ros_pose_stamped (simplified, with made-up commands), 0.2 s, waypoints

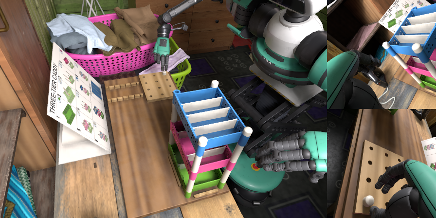R 401 -382 90, 0 1 -100, 51 86 1, 30, tips 15 24 125, 23 69 126, 6 69 125, -10 40 66, -21 39 59. L 519 364 360, 17 -18 -97, -67 70 -25, 96, tips 15 12 123, 21 -106 124, 4 -106 125, -12 -107 122, -28 -104 102. Base. Camera 863 449 752, -34 -61 -72, -89 45 4
right_pose: {position: {x: 0.4009, y: -0.3823, z: 0.0901}, orientation: {x: 0.262, y: 0.965, z: 0.006, w: 0.000}}
right_gripper: {position: 0.0302}
right_thumb: {thumb_x: 0.0146, thumb_y: 0.0241, thumb_z: 0.1246}
right_index: {index_x: 0.0232, index_y: 0.0694, index_z: 0.1255}
right_middle: {middle_x: 0.0064, middle_y: 0.0692, middle_z: 0.1251}
right_ring: {ring_x: -0.0096, ring_y: 0.0401, ring_z: 0.0656}
right_little: {little_x: -0.0215, little_y: 0.0393, little_z: 0.0594}
left_pose: {position: {x: 0.5194, y: 0.3638, z: 0.3603}, orientation: {x: -0.372, y: 0.920, z: -0.119, w: 0.047}}
left_gripper: {position: 0.0960}
left_thumb: {thumb_x: 0.0151, thumb_y: 0.0121, thumb_z: 0.1231}
left_index: {index_x: 0.0211, index_y: -0.1057, index_z: 0.1242}
left_middle: {middle_x: 0.0040, middle_y: -0.1062, middle_z: 0.1253}
left_ring: {ring_x: -0.0125, ring_y: -0.1069, ring_z: 0.1215}
left_little: {little_x: -0.0281, little_y: -0.1044, little_z: 0.1022}
base: {forward: 0.0000, left: 0.0000, turn_left: 0.000}

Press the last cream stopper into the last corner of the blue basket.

right_pose: {position: {x: 0.4012, y: -0.3817, z: 0.0776}, orientation: {x: 0.262, y: 0.965, z: 0.005, w: 0.001}}
right_gripper: {position: 0.0298}
right_thumb: {thumb_x: 0.0147, thumb_y: 0.0237, thumb_z: 0.1237}
right_index: {index_x: 0.0228, index_y: 0.0691, index_z: 0.1255}
right_middle: {middle_x: 0.0049, middle_y: 0.0679, middle_z: 0.1251}
right_ring: {ring_x: -0.0097, ring_y: 0.0393, ring_z: 0.0647}
right_little: {little_x: -0.0213, little_y: 0.0396, little_z: 0.0583}
left_pose: {position: {x: 0.5198, y: 0.3632, z: 0.3607}, orientation: {x: -0.377, y: 0.917, z: -0.117, w: 0.047}}
base: {forward: 0.0001, left: 0.0003, turn_left: 0.000}
